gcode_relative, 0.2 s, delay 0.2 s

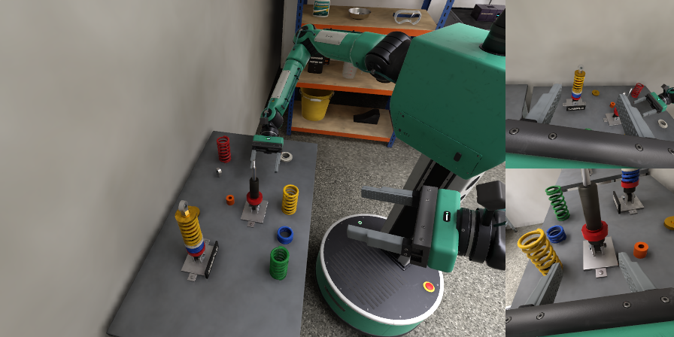R 461 -349 866, 61 68 -40, 74 -67 -1, 78. L 587 118 1221, 47 -84 -26, -87 -49 2, 76. Base. Camera 872 259 1584, -37 -61 -70, -85 53 -2

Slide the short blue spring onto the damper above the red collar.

T1 G91 G1 X-12.2 Y-6.8 Z3.6 A-0.9 B1.0 C-1.3 S77.8
T2 G91 G1 X-2.5 Y-7.4 Z-13.0 A0.5 B0.2 C0.0 S76.0
